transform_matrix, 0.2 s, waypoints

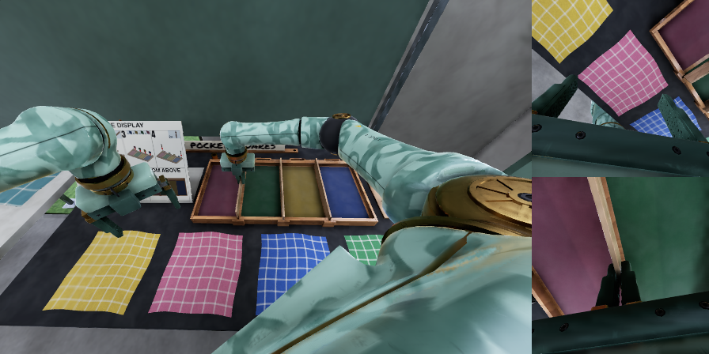R 546 -226 867, 1 -1 -100, -59 -81 1, 5. L 440 52 1032, 0 0 -100, 0 -100 0, 110. Base. Head -35 48. Camera 126 -45 1385, 55 -38 -74, -58 -82 0
right matrix: 0.805 -0.593 0.010 0.546 -0.593 -0.805 -0.014 -0.226 0.016 0.006 -1.000 0.867; gripper: 0.005
left matrix: 1.000 0.001 -0.001 0.440 0.001 -1.000 0.000 0.052 -0.001 0.000 -1.000 1.032; gripper: 0.110
base: 0.000 0.000 0.000
head: -0.613 0.839

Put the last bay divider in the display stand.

right matrix: 0.805 -0.593 0.009 0.546 -0.593 -0.805 -0.014 -0.227 0.016 0.006 -1.000 0.862; gripper: 0.000
left matrix: 1.000 0.001 0.000 0.440 0.001 -1.000 0.000 0.052 0.000 0.000 -1.000 1.032
